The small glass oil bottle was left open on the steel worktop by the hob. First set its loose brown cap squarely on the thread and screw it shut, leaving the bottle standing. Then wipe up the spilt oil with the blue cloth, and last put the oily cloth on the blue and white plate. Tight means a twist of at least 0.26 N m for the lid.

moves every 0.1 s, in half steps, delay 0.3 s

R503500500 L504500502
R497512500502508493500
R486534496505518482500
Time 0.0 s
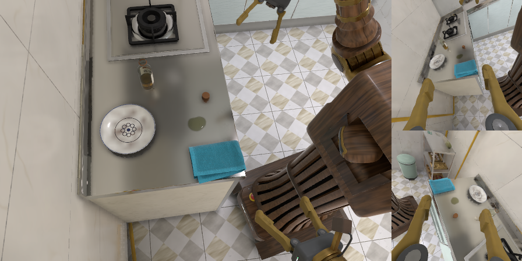C567 R550662401455555430412485545100e580583385 L555657275465551579594518530100e645606206

R471564491510536469500
R457592488515552457500e426562391 L503498500
R448612487517566453500e422582368
R445622487518576451500e430596353
R447626486518580457500e447604349
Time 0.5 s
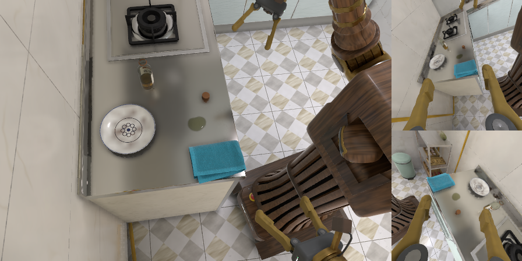C567 R545672400453566441419496559100e574587376 L555657275465551579594518530100e645606206

R451626488519584461500e464610349
R454626488517574471500e476596384
R457628488512558481500e476580425
R460626488511544488500e473566467
R462624488509536492500
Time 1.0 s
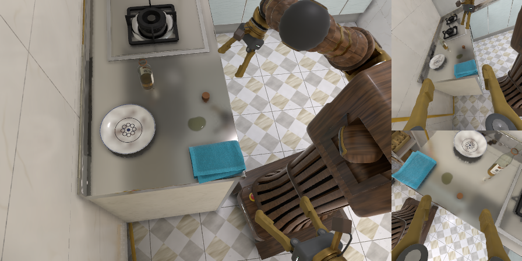C567 R533699396455586478465505594100e563606350 L555657275465551579594518530100e645606207

R470606487507530493500
R478584490504522496500
R486552494504514499500
R496526498
hold
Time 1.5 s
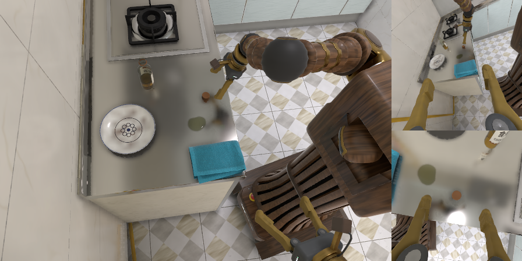C567 R525724394458591496492501600100e557620345 L555657275465551579594518530100e645606206

hold
hold
hold
hold
R505498503
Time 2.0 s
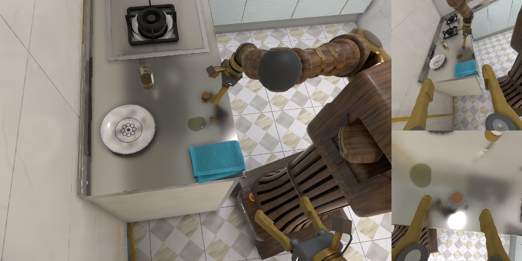C567 R524727393458591498495500600100e556623343 L555657275465551579594518530100e645606206

hold
hold
R505500503
hold
hold
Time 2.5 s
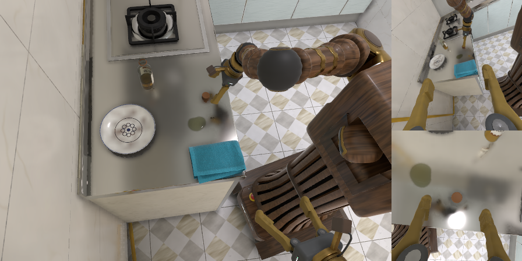C567 R524727393458591498495500600100e556623343 L555657275465551579594518530100e645606206

hold
R494518500500500500490
R483536499500500500474
R476550500
R476552500499500501475
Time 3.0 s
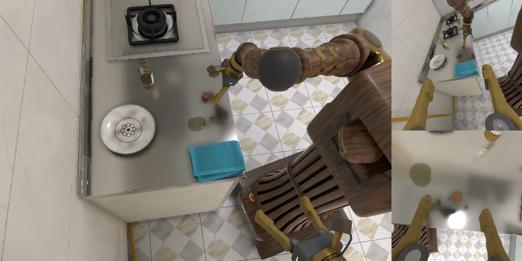C567 R524727394458591498495499600098e556623344 L555657275465551579594518530100e645606206

R479548500e481550503
R484540501e486544502
R492526500500500500500e492530500
Re496516498
hold
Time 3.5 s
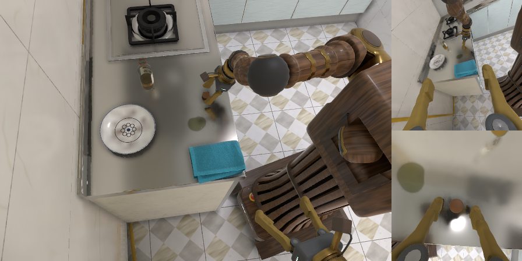C567 R519738393457590498495500600058e552632345 L555657275465551579594518530100e645606206

R504500502500500500490
hold
hold
hold
R504500502500500500460
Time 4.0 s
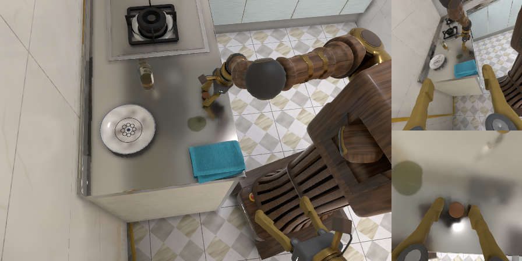C567 R518740393457590498495500600048e551634345 L555657275465551579594518530100e645606206

R503500500500500500460
R503500500500500500462
hold
hold
hold
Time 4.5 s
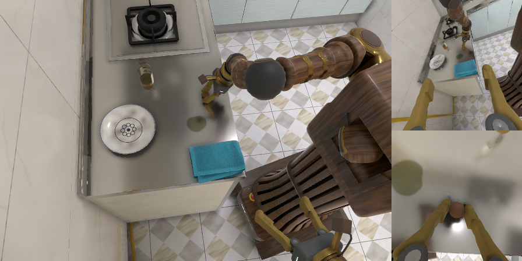C567 R518740393457590498495500600028e551634345 L555657275465551579594518530100e645606206

hold
hold
R503474503 L493512517503496500500
R498448504 L480530534506490500500
R484416506499498499500e521428511 L463552558510484502500
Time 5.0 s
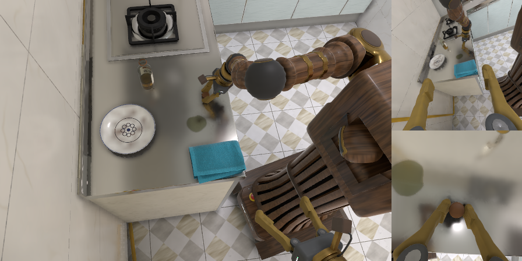C567 R518740393457590498495500600028e551634345 L555657275465551579594518530100e645606206

R470396511499496499500e526414517 L449566572513478502500
R457380515e531410523 L443576583515476502500
R449374519500496500500e534416523 L442580588518474502500
R447374518500496500500e533430522 L440582589518474502500
R444378521500494500500e526450517 L440582589520474504500
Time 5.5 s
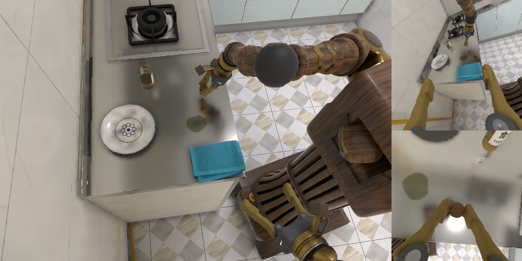C567 R513722395458591497493500600028e556618347 L546668287456545578589516542100e632613207

R431386525500494500500e509474519 L437582589521476503500
R416402530500494500500e489500523 L439584587521476503500
R398428533500492500500e464528535 L439584587521476503500
R388454537500490500500e444552548 L439586585522476504500
R382476539501490501500e432570559 L439590582520476504500
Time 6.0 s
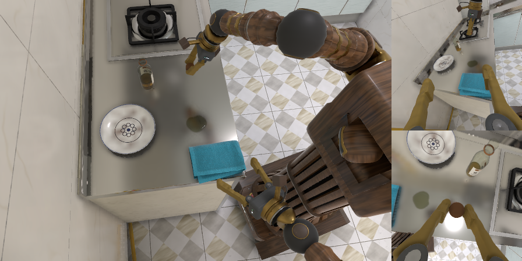C567 R498697399458591495489500599028e563604353 L532686306442534574581510558100e612643210

R386490538501490501500e430580563 L441596575520480504500
R406496530 L447600567515484502500
R431500522500494503500 L452600557511488503500
R463500512 L461584543507490502500
L473564530504494502500
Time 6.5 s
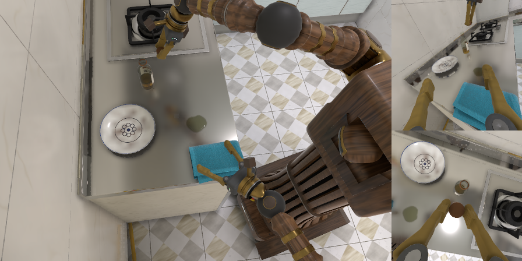C567 R473691407459591493482500598028e553613365 L519706323431522569571502571100e603680226

L488536516
R504500499500500500500 L498516507501498501500
L503504503
hold
R504498502
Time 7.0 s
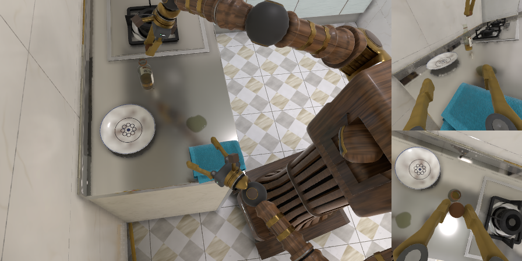C567 R468691408458591492481500598028e550616368 L513718329428519567568500573100e604695238

hold
hold
hold
L504496502
hold
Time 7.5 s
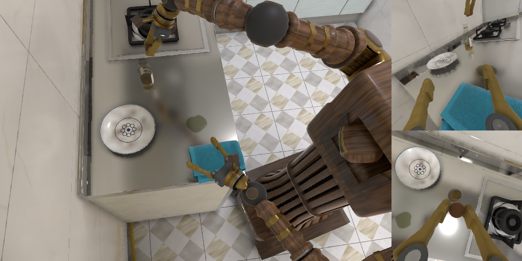C567 R468691408459591492481500598028e550616368 L513719329428519566567500574100e604695238

L504496502
hold
L504498502
hold
hold
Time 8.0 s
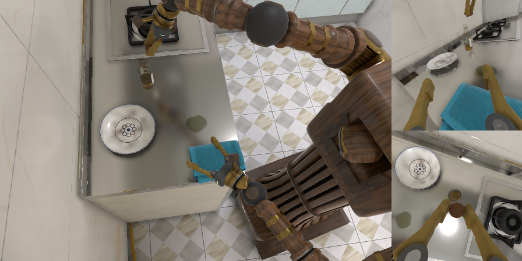C567 R468691408459591492481500598028e550616368 L513718329428519566567500574100e604695238

R497502500495500510500
R490504498489500521500
R486508496486500529500
R485510498484500533500
R485510498483500534500e490514533
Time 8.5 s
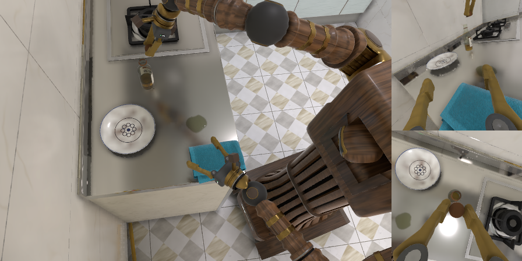C567 R467691408454588490481502598028e550615370 L513718329428519566568500574100e604695238

R485510498483500534500
R489514499483500532500
R492518500484500527500
R497522500
R500520500495500510500
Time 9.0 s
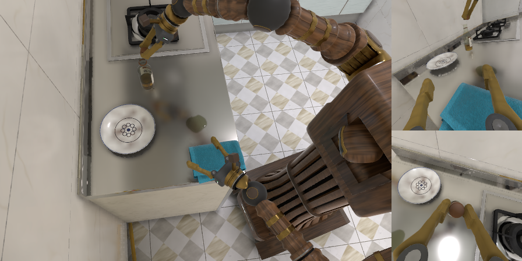C567 R463694407434573479479509597028e551613378 L513718329428519566568500574100e604695238

R501514499
R500508497501500499500
R497502497506500489500
R496500496511500479500
R496500496516500473500
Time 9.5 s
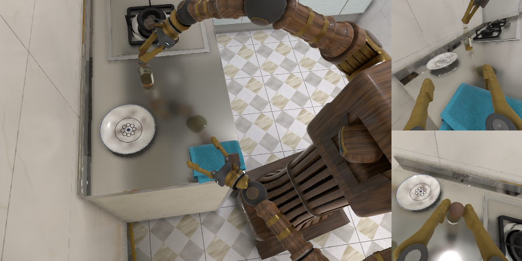C567 R461698407429566476479512597028e550615382 L513718329428519566567500574100e604695238

R499502499519500467500
R500504497519500464500
R501506499519502464500
R501508499516502470500
R504512502514502477500
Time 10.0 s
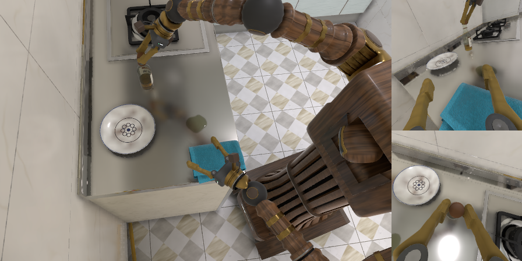C567 R460699406444581484480506598028e548619376 L513718329428519566567500574100e604695238

R506514500509500486500
R507516502
hold
hold
hold
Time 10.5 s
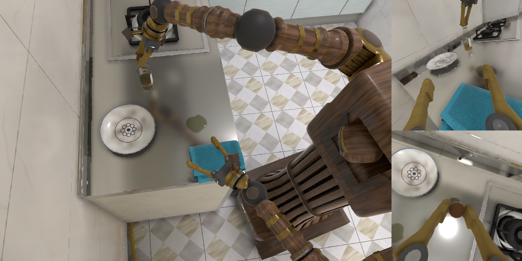C567 R459702405458591492481500598028e546626372 L513718329428519566567500574100e604695238

R504500502
R507498499
R518498487
R528498472e500516467
R542498451e507506448
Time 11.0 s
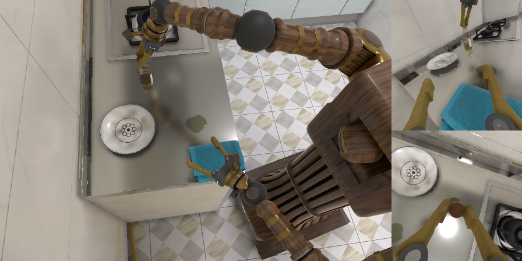C567 R459702405458591492481500598028e546626372 L513718329428519566567500574100e604695238

R550498439e513500437
R556498431
R558498429
R558498427
R555498426
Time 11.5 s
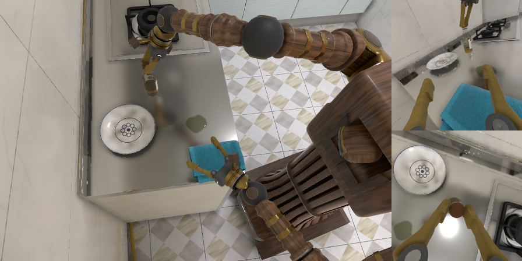C567 R467702395458590492481499598028e550620361 L513718329428519566568500574100e604695238

R554498425e525506435
R552498423
R551498422e527500449
R548498422e529486469 L500500503
R548498422e526480482 L486502518
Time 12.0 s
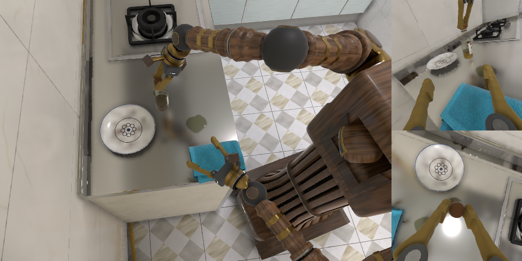C567 R478702379458590492481499598028e559614347 L513718329428519566568500574100e604695238

R545498422e523480487 L467508535
R544498420e522484488 L446512551
R541498420e519490488 L434516562
R540498421e515496487 L434516562
R536498427e509502486 L443514556
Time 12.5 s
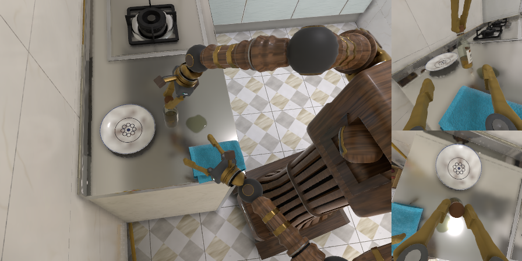C567 R488702361458591493481499598028e569604342 L507720334428519566568500574100e601695245

R530498438e501508486 L455510546
R522498453e494514487 L468508537
R514498474e488520487 L483504523
Re482526486
hold
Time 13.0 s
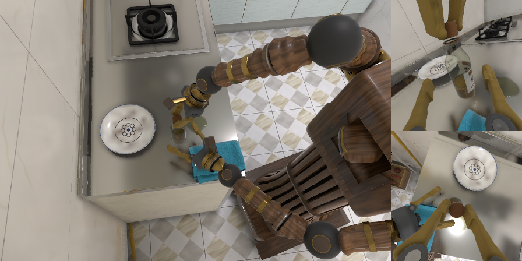C567 R494702346458591493481499598028e575599342 L494723345428519567568500574100e596693266

L506494500500500500470
hold
hold
L507496499
L507496499500500500460
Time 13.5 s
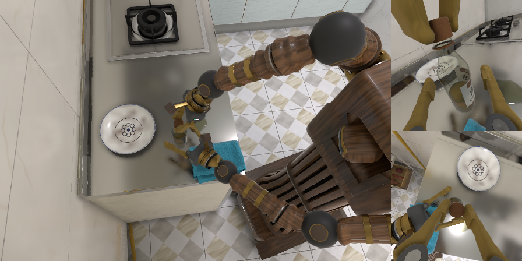C567 R494702344458591492481500598028e575598342 L493724347428519567568500574078e595693269

L507496499500500500460
L507496499500500500460
R505498503 L507496499500500500490
L507496499500500500490
L507496499500500500490
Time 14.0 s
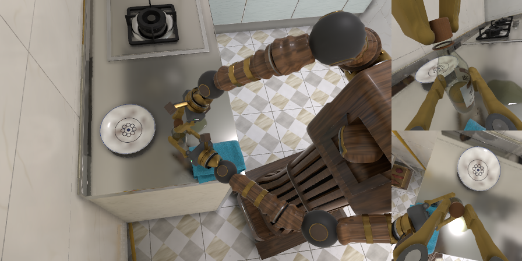C567 R494702344458591492481500598028e575598343 L493724347428519567568500573048e595693269

hold
hold
hold
hold
R505498503499500499520
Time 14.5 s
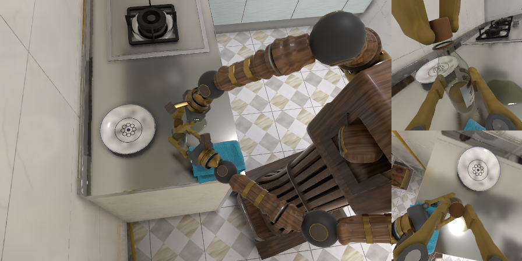C567 R494702344458591492481500598028e575598342 L493724347428519567568500573048e595693269

hold
hold
R503500503
R503500503507482496500e475530493
R504500502523450487500e464532502
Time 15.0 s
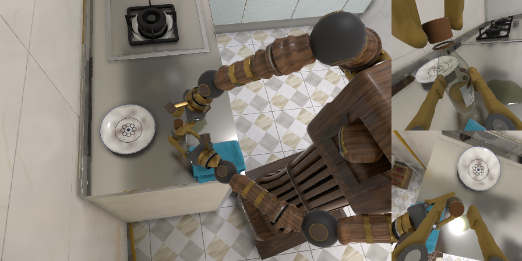C567 R495702344459591492481500598048e576598342 L493724347428519567568500573048e595693269

R504500502535418476500
R505498503538400471500
R505498506536392468500
R505496506530390468500
R507496505524388467500
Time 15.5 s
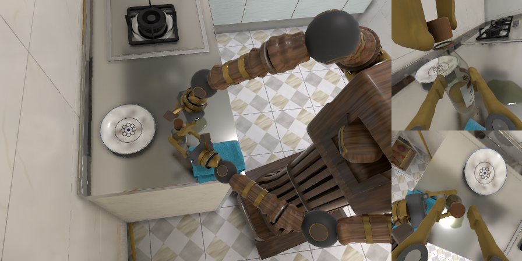C567 R495702344473596494443489582048e572600344 L493724347428519567568500573048e595693269

R507498505518386473500
R505498503511384479500
R503498503506382489500
R503498503502380496500
R504498502500380500500
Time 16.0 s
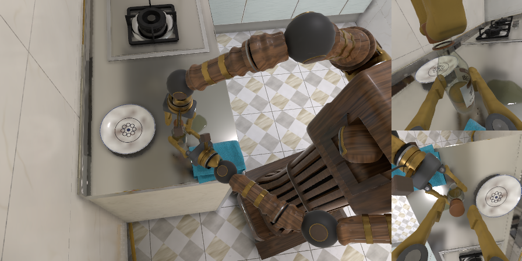C567 R495702344498600500400498509048e564604350 L493724347428519567568500573048e595693269

R504498502500380500500
R503498500500378500500
R503498500500378500500
R503498500499378501500
R504498502499380501500
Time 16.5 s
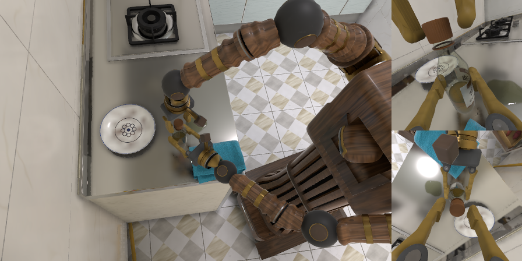C567 R495702345500600500432500427048e561603359 L493724347428519567568500573048e595693269

R504498502500380500500
R504498502500380500500
R504500502500378500500
R504500502500378500500
R504500502500378500500
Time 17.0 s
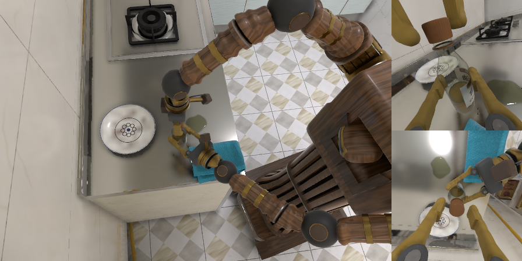C567 R495702344500600500516500401048e558603369 L493724347428519567568500573048e595693269

R504498502500380500500
R504498502500380500500
R504498502500382500500
R504500502500384500500
R504500502500406500494
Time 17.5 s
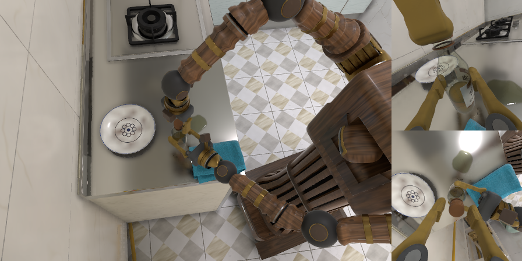C567 R495702345500600500588500452048e555606378 L493724347428519567568500573048e595693269

R503498503499444501500
hold
R504498502
R504498502501500501460
R504498502501500501460
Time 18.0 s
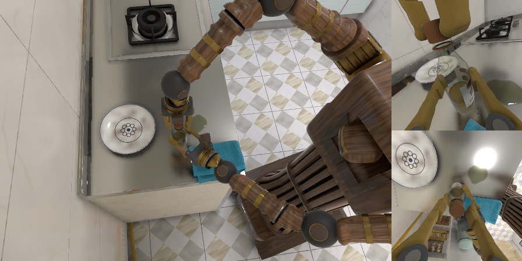C567 R495702345500600500600500510042e554608383 L493724347428519567568500573048e595693269

R504498502501500501468
hold
hold
hold
hold
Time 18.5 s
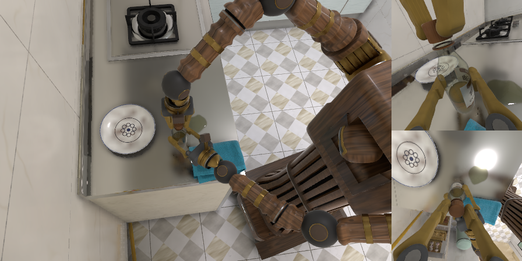C567 R495702345500600500599500510028e554608383 L493724347428519567568500573048e595693269

hold
hold
R504498502500500500500
R504496502
hold
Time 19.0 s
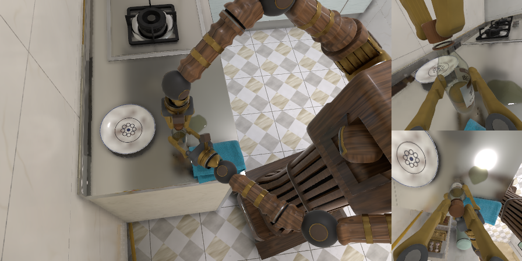C567 R495702345500600500599500510028e554608383 L493724347428519567568500573048e595693269

hold
R504500502
R504502502500508500500
R504502502500544500500
R504502502500584500500
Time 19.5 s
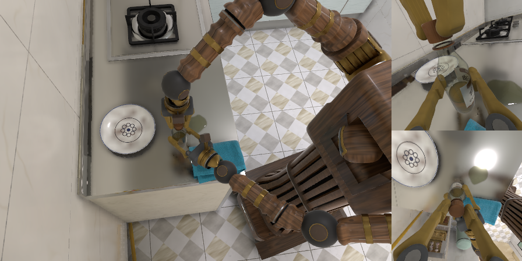C567 R495702345500600500599500510028e554608383 L493724347428519567568499573048e595693269

R503502500500614500500
R503502500500626500500
R504502502500630500500
R504502502500632500500
R504502502500632500500
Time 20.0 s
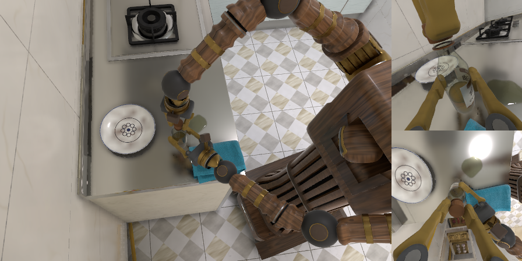C567 R495703344500600500589500454028e555606377 L493724347428519567568499573048e595693269

R503502500500632500500
R503500500500632500500
R503500500500632500500
R503500500500632500500
R503500500500630500500
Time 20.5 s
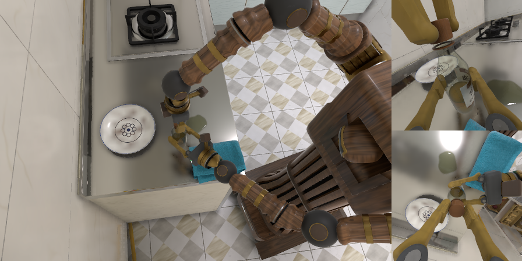C567 R495703345500600500511500401028e558604367 L493724347428519567568500573048e595693269

R503500500500630500500
R504500502500630500500
R504500502500630500500
R504500502500628500500
R503498500500628500500
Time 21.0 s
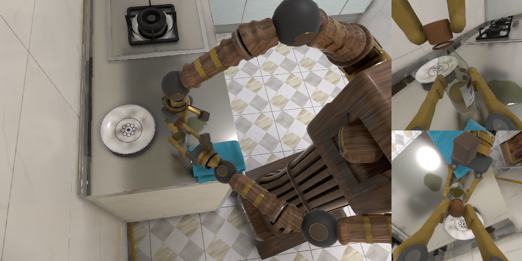C567 R495703345500600500423500436028e561604356 L493724347428519567568499573048e595693269

R503498500500626500500
R503498500500616500500
R504498502500600500500
R504498502501580501500
R504498502501562501500
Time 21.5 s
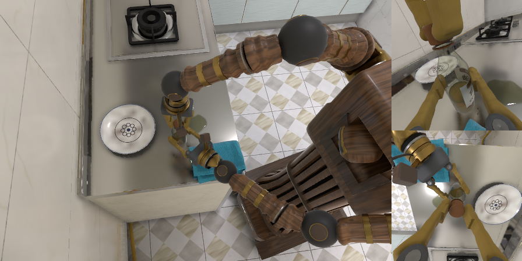C567 R495703344500600500403500525028e564607347 L493724347428519567568499573048e595692269

R504498502500540500500
hold
hold
hold
hold
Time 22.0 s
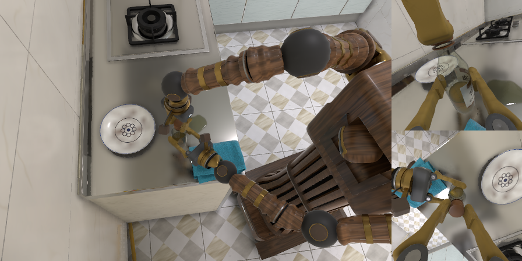C567 R495703344500600500423500563028e565609343 L493724347428519567568499573048e595693269

R504498502500518500500
R504498502500538500500
R503498500500552500500
R503496500500558500500
R503496500500558500500
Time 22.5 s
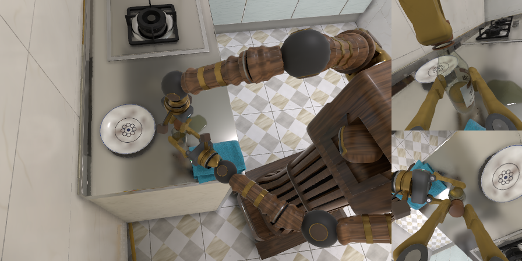C567 R495703345500600500429500570028e565609342 L493724347428519567568500573048e595693269

R504496502500558500500
R506496500499558501500
R506496500500554500500
R504496502500538500500
hold
